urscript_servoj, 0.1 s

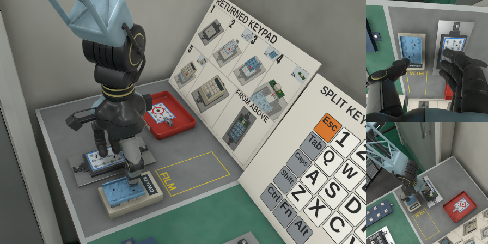R joints 31 31 27 122 -25 32 -48, 594 -79 76, 1 1 -100, 47 88 1, 76, tips 0 -55 176, 30 46 178, 0 45 178, -30 46 178. Torso joints 473. Camera 178 -491 661, 65 42 -64, 57 -82 5
servoj([0.5427, 0.5370, 0.4655, 2.1368, -0.4318, 0.5498, -0.8429])
rq_move(127)
set_thumb([0.000, -0.055, 0.176])
set_index([0.030, 0.046, 0.178])
set_middle([0.000, 0.045, 0.178])
set_ring([-0.030, 0.046, 0.178])
set_torso([0.473])

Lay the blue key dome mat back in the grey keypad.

servoj([0.5754, 0.5234, 0.4697, 2.1649, -0.4275, 0.5378, -0.8698])
rq_move(133)
set_thumb([0.000, -0.055, 0.175])
set_index([0.030, 0.044, 0.178])
set_middle([0.000, 0.044, 0.178])
set_ring([-0.030, 0.044, 0.178])
